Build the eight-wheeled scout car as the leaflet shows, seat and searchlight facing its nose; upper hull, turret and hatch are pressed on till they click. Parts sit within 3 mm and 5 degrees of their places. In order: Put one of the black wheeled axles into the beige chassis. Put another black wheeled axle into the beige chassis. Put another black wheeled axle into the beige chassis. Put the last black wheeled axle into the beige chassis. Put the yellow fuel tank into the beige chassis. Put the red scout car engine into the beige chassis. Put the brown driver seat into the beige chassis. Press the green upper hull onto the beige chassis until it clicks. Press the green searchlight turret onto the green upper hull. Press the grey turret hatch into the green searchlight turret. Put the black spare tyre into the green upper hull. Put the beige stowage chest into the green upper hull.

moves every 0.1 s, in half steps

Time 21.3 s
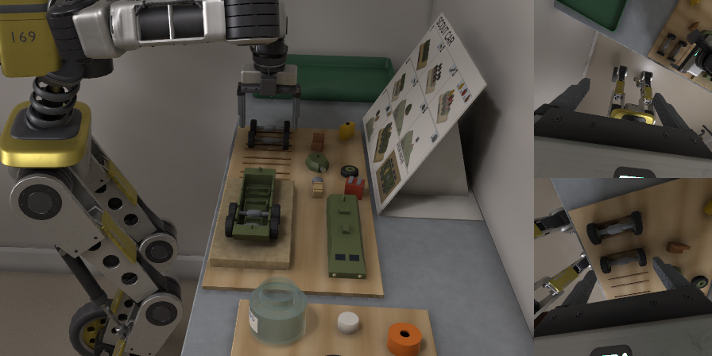C530 R501652568500600500600500494099e494574501 L470584622500600500516500401110e434542683

R500526498
R500538498
R500542500
R500534500
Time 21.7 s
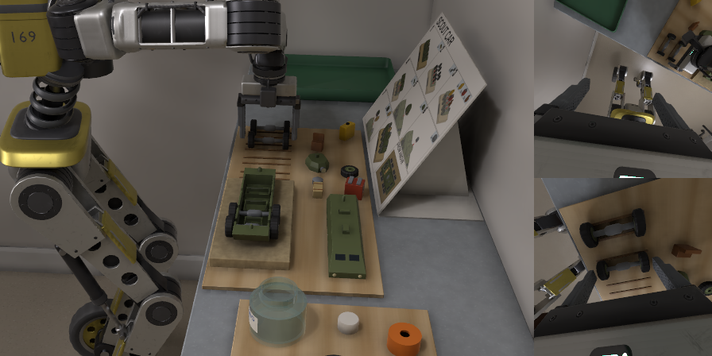C530 R501660568500600500600500494099e494578502 L470584622500600500516500401110e434543683

R502522500
R500510500
hold
R500500500
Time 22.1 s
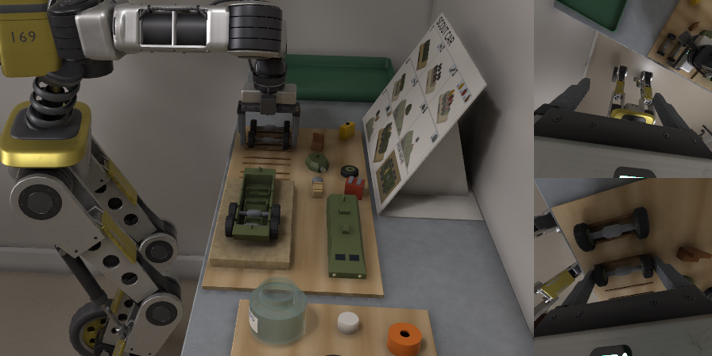C530 R501663568500600500600500494099e495579502 L470584622500600500516500401110e434543683

R500500500500500500483
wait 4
R500500500500500500494
hold
hold
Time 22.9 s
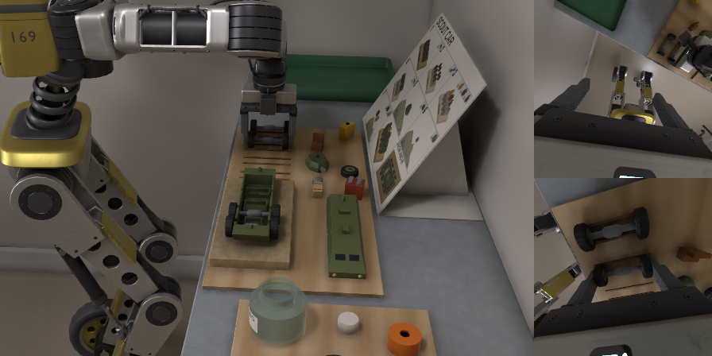C530 R501663568500600500600500494086e495579502 L470584622500600500516500401110e434543683

R500484498
R500464494
R499446480
R498436462
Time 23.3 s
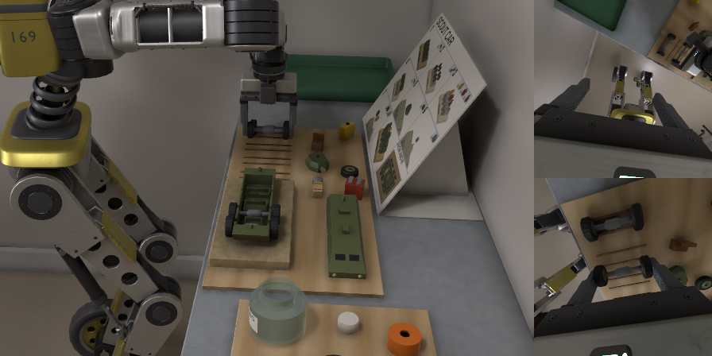C530 R501654565500600500600500494086e494576499 L470584622500600500516500401110e434543683

R494442438e470462434
R493458418
R492476406
R492488402
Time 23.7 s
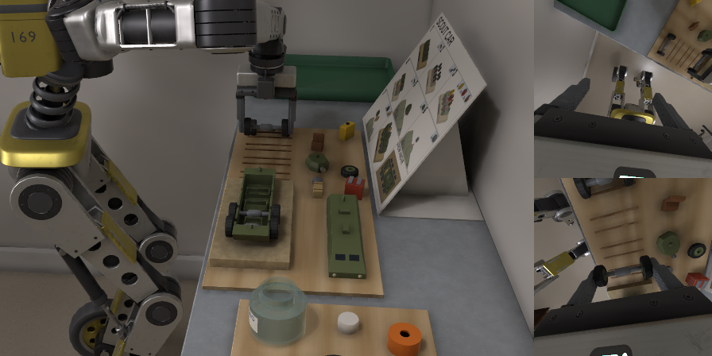C530 R500646547500600500600500494086e485571482 L470584622500600500516500401110e434543683

R492494402500502500500
R492498402
R492500400
R492502400e424516435
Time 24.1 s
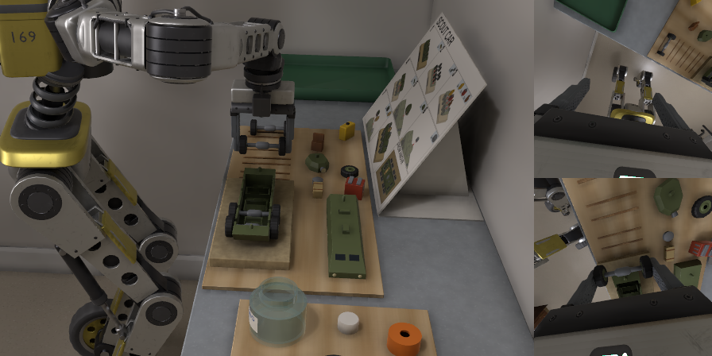C530 R498645526500600501600500493086e471574463 L470584622500600500516500401110e433543683

R492502404
R492504408
R493508420
R494510434
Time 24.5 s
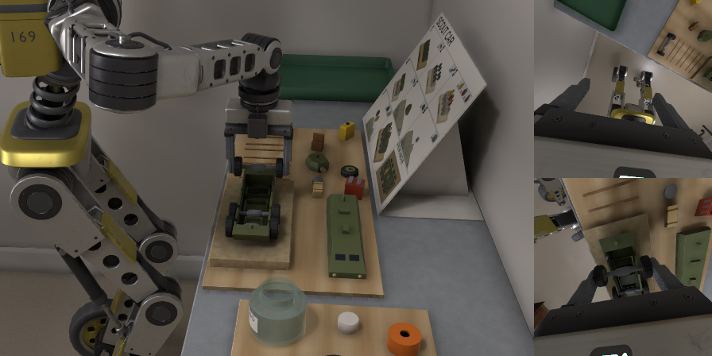C530 R497647507500600501600500493086e454580452 L470584622500600500516500401110e434542683

R495514456
R498514474
R499510488
R500504496
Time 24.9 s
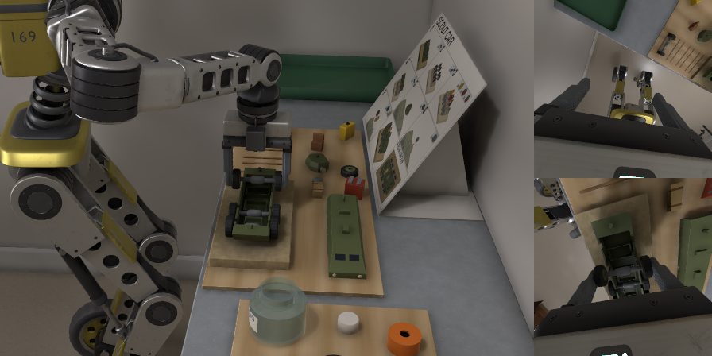C530 R496649502500600500600500493086e448582449 L470584622500600500516500401110e434542683

hold
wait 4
R500506500500498500500
R500514500
R500522500500498500500
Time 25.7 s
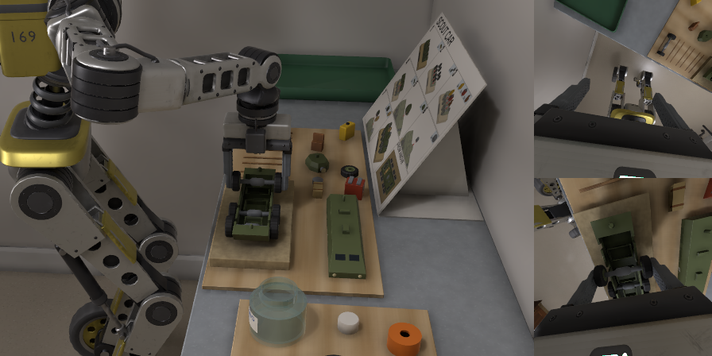C530 R496650502500600500600500494086e448583449 L470584622500600500516500401110e434542683

R500526502
R500526500
R500522500
R500518500
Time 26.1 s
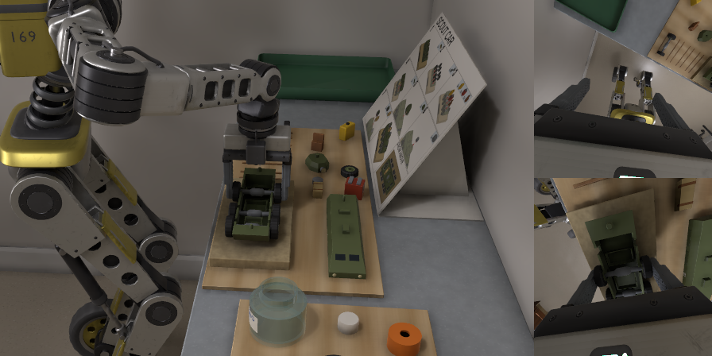C530 R496656502500600500600500495086e450583450 L470584622500600500516500401110e434542683

R500512500
hold
hold
hold
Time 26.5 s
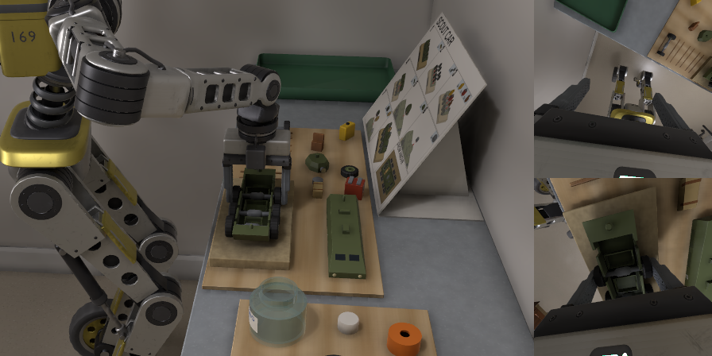C530 R496657502500600500600500495086e450583450 L470584622500600500516500401110e434542683

R500500500500500500510
R500500500500500500509
hold
hold
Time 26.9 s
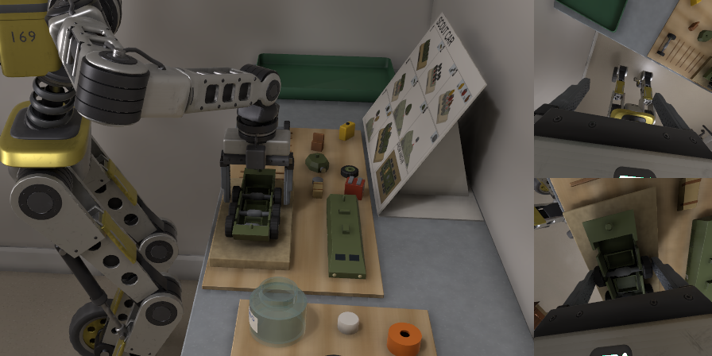C530 R496657502500600500600500495095e450583450 L470584622500600500516500401110e434542683

hold
hold
hold
hold
hold
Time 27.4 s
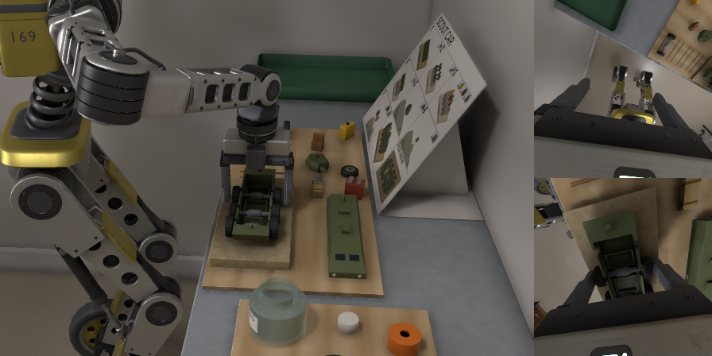C530 R496657502500600500600500495095e450583450 L470584622500600500516500401110e434542683

R500482500
R500464502
R501456510
R502458524
